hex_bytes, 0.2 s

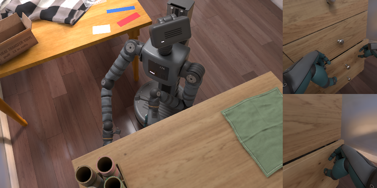R -188 1336 299, 45 70 -56, -56 -26 -78, 17, tips 15 24 125, 15 68 125, 7 44 74, -10 40 66, -21 39 60. L 1 1217 460, -30 91 -29, -21 23 95, 30, tips 15 -16 124, 15 -78 125, 6 -44 75, -10 -40 66, -21 -39 60. Camera 1779, -2 87 50, 100 2 0

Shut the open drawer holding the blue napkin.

82481C82E80880F7F8C3C800800800800800800800800800800800800800800800800800800800800800B01800800800800800800800800800800800800800800800
